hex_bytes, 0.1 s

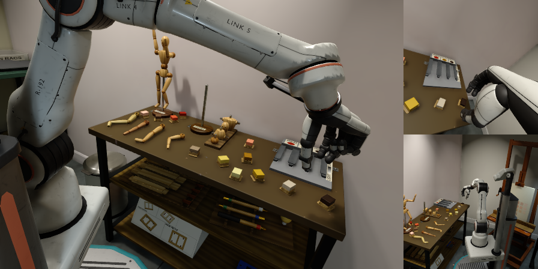R 337 282 521, 12 99 12, 87 -16 47, 50, tips 22 31 177, 33 103 178, 9 103 178, -14 57 94, -30 56 85. Base. Camera 450, 5 43 90, 99 -11 0

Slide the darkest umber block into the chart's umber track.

7EA81E82B77D7EC8CAA1A800800800800800800800800800800800800800800800800800800
